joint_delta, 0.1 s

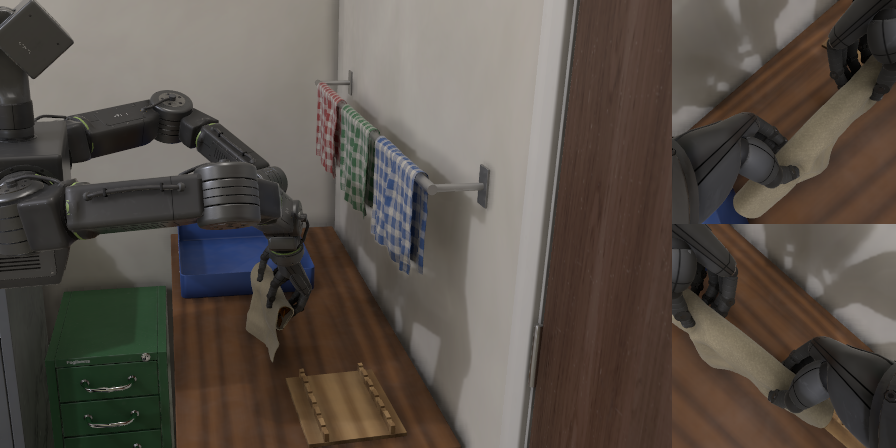R joints 101 21 -119 92 95 -53 71, 499 -20 105, -48 15 -86, 88 6 -48, 15, tips 13 24 105, 18 52 105, 3 51 105, -11 49 102, -23 50 92. L joints 98 35 -116 94 95 -56 51, 506 112 104, -50 -8 -86, -86 18 48, 16, tips 12 -24 105, 18 -53 106, 4 -53 106, -11 -51 102, -23 -48 92. Torso joints 702. Base. Camera 205 -1436 781, 26 91 -33, 96 -27 2

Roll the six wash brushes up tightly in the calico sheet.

R486502504497515498489485t501514496i500493498m500498499r500498499l500498499 L490499499497512493493485t501487496i500507498m500505498r500501499l500501500
